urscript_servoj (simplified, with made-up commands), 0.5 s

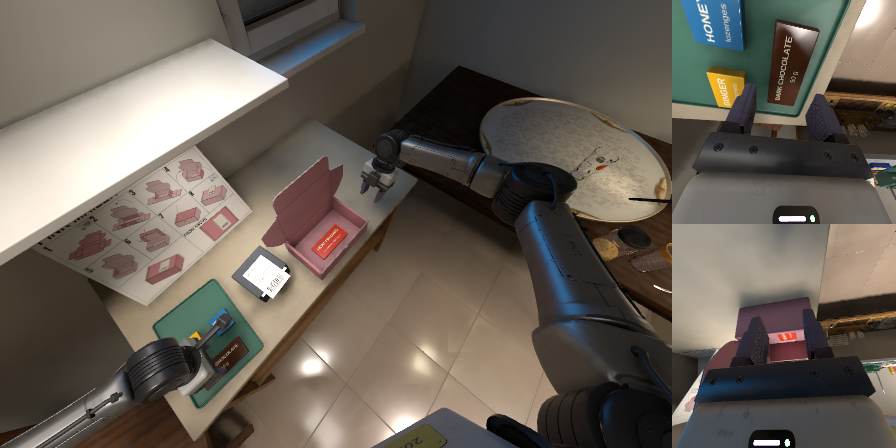R joints 73 44 -88 72 99 -77 -93, 586 -298 891, -14 27 -95, -88 -47 -1, 44. L joints 55 66 -89 137 57 -80 6, 301 270 864, 0 1 -100, -92 -39 0, 62. Torso joints 359. Base. Head -22 61. Camera 220 -24 1490, 44 -18 -88, -37 -93 0
right: servoj([1.2713, 0.7679, -1.5302, 1.2625, 1.7342, -1.3459, -1.6228])
right: rq_move(136)
left: servoj([0.9586, 1.1567, -1.5601, 2.3872, 0.9942, -1.3945, 0.1116])
left: rq_move(86)
set_torso([0.359])
set_base([0.000, 0.000, 0.0000])
set_head([-0.3828, 1.0721])

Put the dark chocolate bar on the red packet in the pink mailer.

right: servoj([1.2712, 0.7664, -1.5301, 1.2613, 1.7342, -1.3456, -1.6228])
left: servoj([0.8867, 1.1037, -1.6278, 2.2761, 0.8812, -1.3000, 0.1192])
left: rq_move(78)
set_base([0.000, 0.000, -0.0002])
